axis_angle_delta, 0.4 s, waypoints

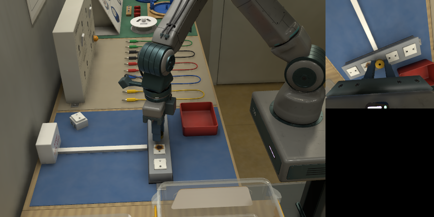R 513 166 57, 0 -1 -100, -33 -95 1, 26. Base. Camera 552 948 718, -5 -80 -60, -100 7 -1

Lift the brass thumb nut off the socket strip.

position: -0.1 0.0 0.3; rotation: 0.01 0.00 1.00 51.9; gripper: 0.0
base: 0.0 0.0 0.0
